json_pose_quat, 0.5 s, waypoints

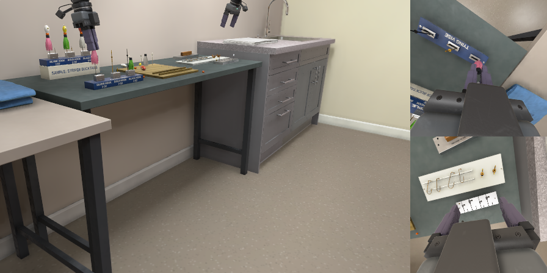R 256 -451 1043, 34 0 -94, 0 -100 0, 94. L 174 570 972, -20 -8 -98, -39 92 0, 12. Base. Camera -908 1319 1099, 56 -75 -35, -80 -60 3
{"right": {"position": [0.256, -0.451, 1.043], "rotation": [0.000, -0.985, 0.002, -0.174], "gripper": 0.094}, "left": {"position": [0.174, 0.570, 0.972], "rotation": [0.104, 0.197, -0.975, 0.021], "gripper": 0.012}, "base": [0.000, 0.000, 0.000]}

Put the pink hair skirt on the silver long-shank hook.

{"right": {"position": [0.256, -0.450, 1.043]}, "left": {"position": [0.174, 0.570, 0.964], "rotation": [0.104, 0.197, -0.975, 0.020], "gripper": 0.010}}
